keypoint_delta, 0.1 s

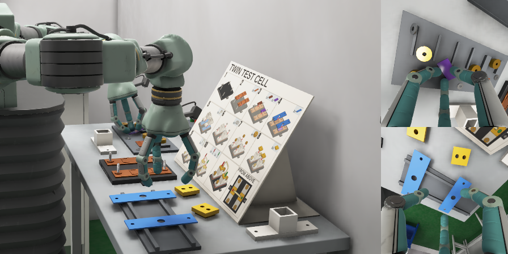R -37 435 1210, -1 100 0, 32 0 -95, 72, tips 0 -44 147, 38 22 146, -38 22 146. L -155 509 1822, 29 95 -11, 88 -31 -36, 20, tips 0 21 147, 13 -8 147, -15 -9 147. Base. Camera 535, 1 27 96, 100 -4 0

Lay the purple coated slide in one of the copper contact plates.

R501500501498500503501500495t500501500i501500500m500500500 L501503500486506507516495495t500498500i495503500m505503500 B500500500
